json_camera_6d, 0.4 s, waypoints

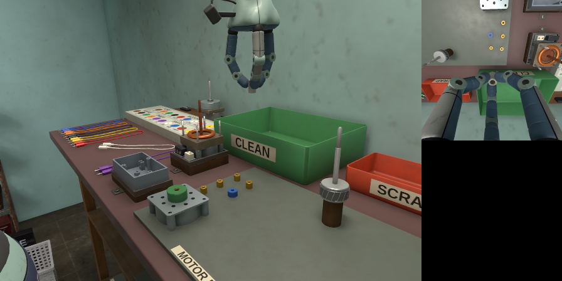R 80 -114 560, 5 95 31, -9 -30 95, 10, tips 0 -12 147, 12 7 146, -11 6 147. Base. Camera 300, -5 -95 -31
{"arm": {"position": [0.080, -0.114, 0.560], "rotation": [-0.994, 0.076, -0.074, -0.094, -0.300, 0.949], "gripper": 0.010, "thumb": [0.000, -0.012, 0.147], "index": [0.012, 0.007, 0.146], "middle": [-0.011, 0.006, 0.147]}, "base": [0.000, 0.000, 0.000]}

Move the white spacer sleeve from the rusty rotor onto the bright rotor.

{"arm": {"position": [0.172, -0.076, 0.437], "rotation": [-0.995, 0.072, -0.066, -0.085, -0.301, 0.950], "gripper": 0.000, "thumb": [0.000, -0.005, 0.144], "index": [0.004, 0.002, 0.142], "middle": [-0.003, 0.001, 0.143]}, "base": [0.000, 0.000, 0.000]}
